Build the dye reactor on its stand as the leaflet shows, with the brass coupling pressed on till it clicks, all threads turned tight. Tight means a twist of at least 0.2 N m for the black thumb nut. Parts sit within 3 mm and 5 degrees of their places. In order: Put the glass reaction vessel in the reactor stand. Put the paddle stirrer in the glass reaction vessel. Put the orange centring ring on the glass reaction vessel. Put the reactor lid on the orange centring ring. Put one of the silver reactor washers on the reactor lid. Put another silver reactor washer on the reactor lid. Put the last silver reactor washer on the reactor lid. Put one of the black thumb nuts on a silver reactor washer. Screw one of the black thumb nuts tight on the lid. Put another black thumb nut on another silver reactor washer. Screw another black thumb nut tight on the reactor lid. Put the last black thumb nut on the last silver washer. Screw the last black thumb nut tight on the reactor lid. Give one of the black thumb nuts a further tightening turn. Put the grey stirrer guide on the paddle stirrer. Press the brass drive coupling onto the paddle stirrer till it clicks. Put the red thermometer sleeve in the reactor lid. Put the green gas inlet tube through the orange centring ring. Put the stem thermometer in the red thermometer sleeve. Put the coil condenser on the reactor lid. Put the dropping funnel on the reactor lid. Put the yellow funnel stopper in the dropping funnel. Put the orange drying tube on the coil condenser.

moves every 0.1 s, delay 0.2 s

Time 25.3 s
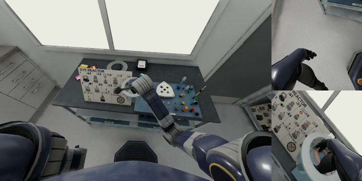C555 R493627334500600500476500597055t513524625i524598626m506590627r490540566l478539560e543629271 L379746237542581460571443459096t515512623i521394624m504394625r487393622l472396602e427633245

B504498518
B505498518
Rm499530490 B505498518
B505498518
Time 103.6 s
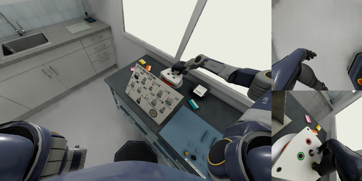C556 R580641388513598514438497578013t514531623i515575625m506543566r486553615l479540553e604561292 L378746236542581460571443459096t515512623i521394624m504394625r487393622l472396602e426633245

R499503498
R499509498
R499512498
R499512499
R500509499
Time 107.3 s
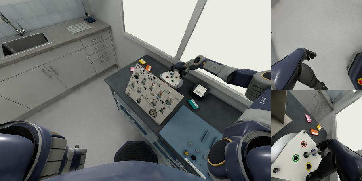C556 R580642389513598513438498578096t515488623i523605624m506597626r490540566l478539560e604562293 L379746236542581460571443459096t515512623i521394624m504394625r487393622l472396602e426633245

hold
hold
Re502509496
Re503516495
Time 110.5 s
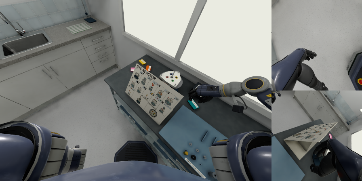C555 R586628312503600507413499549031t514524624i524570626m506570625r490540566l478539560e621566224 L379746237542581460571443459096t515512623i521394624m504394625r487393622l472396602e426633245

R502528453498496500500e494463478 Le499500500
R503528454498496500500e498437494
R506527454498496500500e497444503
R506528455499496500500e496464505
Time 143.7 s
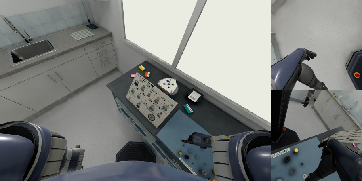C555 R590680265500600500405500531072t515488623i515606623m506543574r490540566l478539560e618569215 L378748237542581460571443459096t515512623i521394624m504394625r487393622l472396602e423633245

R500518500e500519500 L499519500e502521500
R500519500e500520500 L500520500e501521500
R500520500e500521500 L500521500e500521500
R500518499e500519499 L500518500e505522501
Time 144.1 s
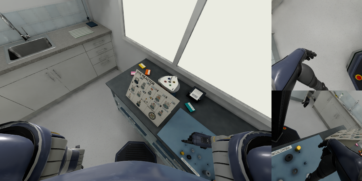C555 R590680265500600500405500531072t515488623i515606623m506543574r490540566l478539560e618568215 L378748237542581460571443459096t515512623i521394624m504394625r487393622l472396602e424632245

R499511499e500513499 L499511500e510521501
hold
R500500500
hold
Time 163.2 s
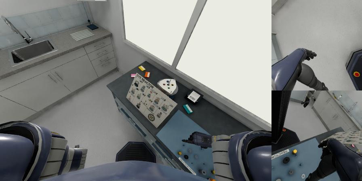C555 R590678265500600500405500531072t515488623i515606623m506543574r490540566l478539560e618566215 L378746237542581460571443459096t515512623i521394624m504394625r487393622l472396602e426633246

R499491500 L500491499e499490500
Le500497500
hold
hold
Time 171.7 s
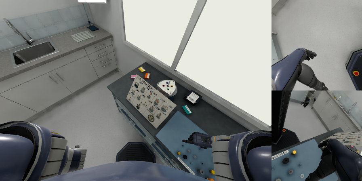C555 R590679265500600500405500531072t515488623i515606623m506543574r490540566l478539560e618568215 L379747237542581460571443459096t515512623i521394624m504394625r487393622l472396602e426634246

R499522500e500522501 L499523500e496519500
R499520500e500521500 L499520500e500520500
R500519499e500519500 L500519500e502521500
R500520499e500520500 L500521499e500520500
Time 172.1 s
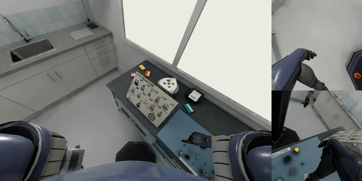C555 R590681265500600500405500531072t515488623i515606623m506543574r490540566l478539560e618568215 L378748237542581460571443459096t515512623i521394624m504394625r487393622l472396602e423632245

R500520500e500521500 L500521499e499521500
R499519500e500520500 L500519500e502521500
R499516500e500517500 L500517500e506521500
R500511499e500512499 L500512500e510520501
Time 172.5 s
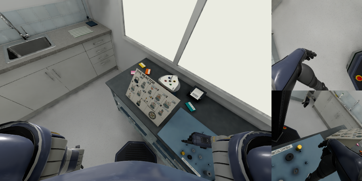C555 R590680265500600500405500531072t515488623i515606623m506543574r490540566l478539560e618569215 L378748237542581460571443459096t515512623i521394624m504394625r487393622l472396602e424633245

hold
hold
hold
hold
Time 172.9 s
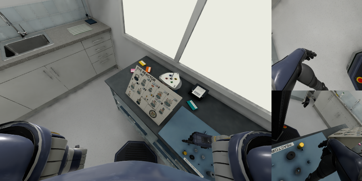C555 R590678265500600500405500531072t515488623i515606623m506543574r490540566l478539560e618566215 L378746237542581460571443459096t515512623i521394624m504394625r487393622l472396602e426633246

hold
hold
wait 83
R500497500 L499497499e500497500
R500490500e500491500 L499490499e500491500
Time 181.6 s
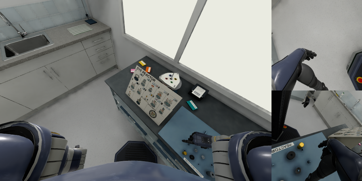C555 R590679265500600500405500531072t515488623i515606623m506543574r490540566l478539560e618566215 L379746237542581460571443459096t515512623i521394624m504394625r487393622l472396602e426633246

R499482500e500483500 L500482500e502484500
R499476499e500477500 L501476500e505481500
R500474499e500475499 L501475500e506480500
R500477500e500478500 L500477500e503480500
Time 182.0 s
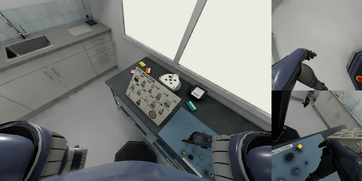C555 R590678265500600500405500531072t515488623i515606623m506543574r490540566l478539560e618565215 L378745237542581460571443459096t515512623i521394624m504394625r487393622l472396602e428633246

R499479500e500480500 L499479499e500480500
R499480500e500481500 L500480499e499480500
R500482499e500482500 L500483500e496479500
R500488499e500488501 L500489500e490479499
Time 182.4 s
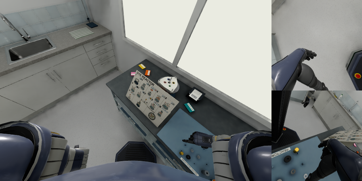C555 R590677265500600500405500531072t515488623i515606623m506543574r490540566l478539560e618565215 L378744237542581460571443459096t515512623i521394624m504394625r487393622l472396602e429633246

hold
hold
hold
hold
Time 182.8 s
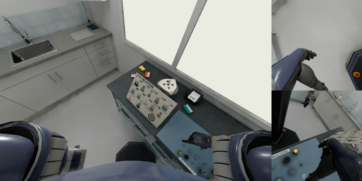C555 R590679265500600500405500531072t515488623i515606623m506543574r490540566l478539560e618567215 L379746237542581460571443459096t515512623i521394624m504394625r487393622l472396602e426633246

hold
hold
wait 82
R499497500 L500497500e500498500
R499491500e500491501 L500491500e500491500
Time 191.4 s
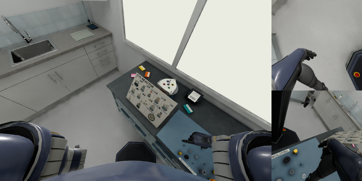C555 R590679265500600500405500531072t515488623i515606623m506543574r490540566l478539560e618566215 L379746237542581460571443459096t515512623i521394624m504394625r487393622l472396602e426633246

R500484500e500485501 L500485499e500484500
R500482499e500482500 L500482499e499481500
R500485499e500486500 L500485500e499484500
L500493500e499492500
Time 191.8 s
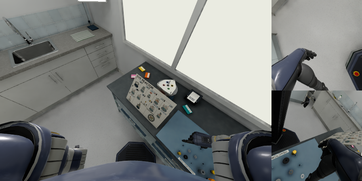C555 R590679265500600500405500531072t515488623i515606623m506543574r490540566l478539560e618566215 L379746237542581460571443459096t515512623i521394624m504394625r487393622l472396602e426633246

hold
R499499500
hold
hold
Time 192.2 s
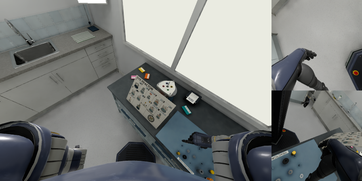C555 R590679265500600500405500531072t515488623i515606623m506543574r490540566l478539560e618566215 L379746237542581460571443459096t515512623i521394624m504394625r487393622l472396602e426633246

hold
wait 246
R502500508501504500500t500505501i500488502
R503501517501508499500t500512502i500481497
R505502526502513498500t500512501i500483495
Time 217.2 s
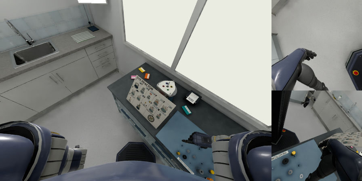C555 R591679267500600501406500535065t515490624i515599625m506543574r490540566l478539560e618567215 L379746237542581460571443459096t515512623i521394624m504394625r487393622l472396602e426633246

R507501534503517498500t500511499i500486485
R508501536502518499500t500510493i501488486
R508500535502518499500t500512486i501489490
R509500533503519499500t500511484i501490497
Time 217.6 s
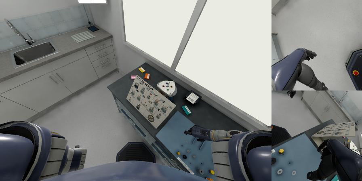C555 R593680280503600503416501554041t515504623i516579611m506543574r490540566l478539560e619569219 L379746237542581460571443459096t515512623i521394624m504394625r487393622l472396602e426633246

R509499532503519499500t501511488i501494499
R509499531502519500500t501511494i501495500
R509499529502518500500t501508499i500499500
R510499527502518500500t500505499i501492498m500500499r500500499l501500499
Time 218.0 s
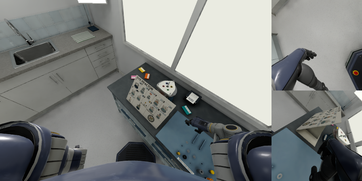C555 R598679294505600505434499576022t516519607i517569608m506543574r490540566l478539560e620571223 L379746237542581460571443459096t515512623i521394624m504394625r487393622l472396602e426633246

R510499527501519500500t500498500i500499500m500501500r500500501l501500500
R509499525501519501500t500501499r500500501
R509499523501518501500t501506498i501496498m501500500r500500499
R510499522501518501500t501516495i502486493m500500497r500500497l500500497
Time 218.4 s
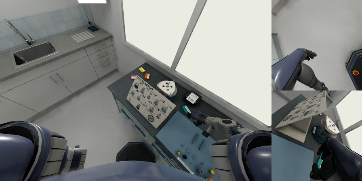C555 R602679306505600505458498591018t517522606i517567607m506544574r490540566l479539559e622571230 L379746237542581460571443459096t515512623i521394624m504394625r487393622l472396602e426633245

R510499521501518501500t500501500i500499500m500499500r500500499l500499500
R509499519501519501500i499507503m500500501r500500501
R509499517501519501500t500493503l500500502
R509500515500518501500
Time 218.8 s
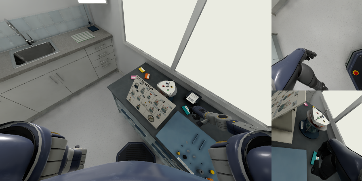C555 R607679317504600504489496599012t517527605i518565607m506543574r490540565l479539559e623571239 L379746237542581460571443459096t515512623i521394624m504394625r487393622l472396602e426633245

R508500514500518501500 L499500499
R507500513500518502500e499496523
R507500512500518502500
R508501510500519501500e498500517
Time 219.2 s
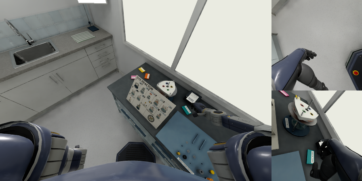C555 R610680322502600503513497599015t517526607i517568608m506544574r490540566l479539560e623569248 L378746237542581460571443459096t515512623i521394624m504394625r487393622l472396602e426633245

R507501508499519501500e498506510
R506501507499518501500e498510505
R505501504499517501500e498512501
R503501502499514501500e498513497
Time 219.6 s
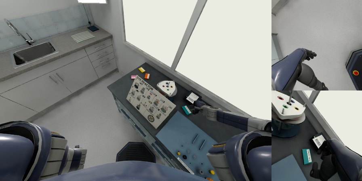C555 R614680327501600502541498591015t517526607i517568608m506544574r490540566l479539560e622571253 L378746237542581460571443459096t515512623i521394624m504394625r487393622l472396602e426633245

R502501501499510501500e498513495
R501500500500506500500
R500500500500502500500
hold
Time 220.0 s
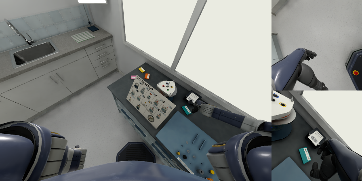C555 R615681327500600500555500583015t517526607i517568608m506544574r490540566l479539560e621576252 L378746237542581460571443459096t515512623i521394624m504394625r487393622l472396602e426633245

R500499499
hold
hold
R499499498
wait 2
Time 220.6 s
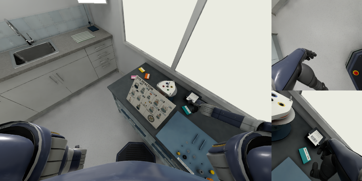C555 R615681328499600500555500583015t517526607i517568608m506544574r490540566l479539560e621576252 L378746237542581460571443459096t515512623i521394624m504394625r487393622l472396602e426633245

hold
Re499508493
Re497520481
Re495526473
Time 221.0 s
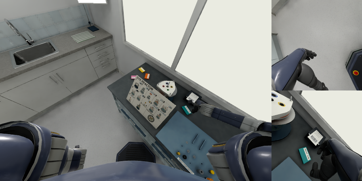C555 R615681327499600500555500583015t517526607i517568608m506544574r490540566l479539560e621577250 L379746237542581460571443459096t515512623i521394624m504394625r487393622l472396602e426633245

Re491531472
Re487534473
Re483535475
Re480535477
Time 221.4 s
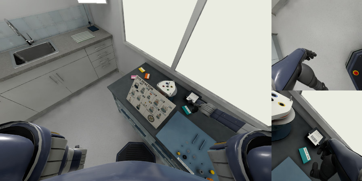C555 R615681328499600500555500583015t517526607i517568608m506544574r490540566l479539560e617590239 L378746237542581460571443459096t515512623i521394624m504394625r487393622l472396602e426633245

Re476536479
Re472536482
Re469535486
Re466534490
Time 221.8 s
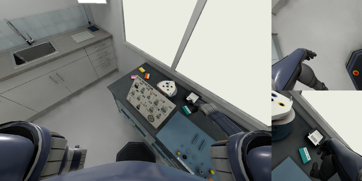C555 R615681327499600500555500583015t517526607i517568608m506544574r490540566l479539560e607605230 L379746237542581460571443459096t515512623i521394624m504394625r487393622l472396602e426633245

Re464533494
Re462531498
Re460529502
Re459526506
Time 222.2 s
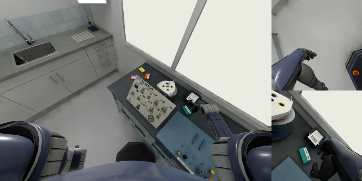C555 R615681328499600500555500583015t517526607i517568608m506544574r490540566l479539560e592620228 L379746237542581460571443459096t515512623i521394624m504394625r487393622l472396602e426633245

R500499499e460522509
Re462518512
Re465515514
Re470511514
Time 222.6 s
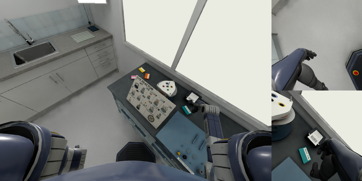C555 R615681327499600500555500583015t517526607i517568608m506544574r490540566l479539560e574630232 L379746237542581460571443459096t515512623i521394624m504394625r487393622l472396602e426633245

R500500499
hold
R501500499
hold
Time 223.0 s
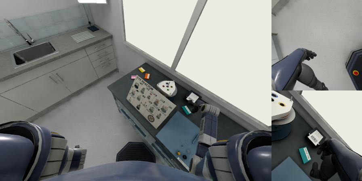C555 R615681327499600500555500584015t517526607i517568608m506544574r490540566l479539560e567632235 L379746237542581460571443459096t515512623i521394624m504394625r487393622l472396602e426633245

hold
R498501490e480505501
R495502480e459508503
R492503470e442507508
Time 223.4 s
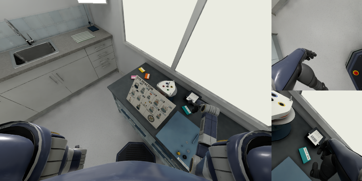C555 R614681326499600500555500583015t517526607i517568608m506544574r490540566l479539560e563633235 L378746237542581460571443459096t515512623i521394624m504394625r487393622l472396602e426633245

R491505461e435502513
R490507454e438496512
R490507451e448492508
R489509449e459491501
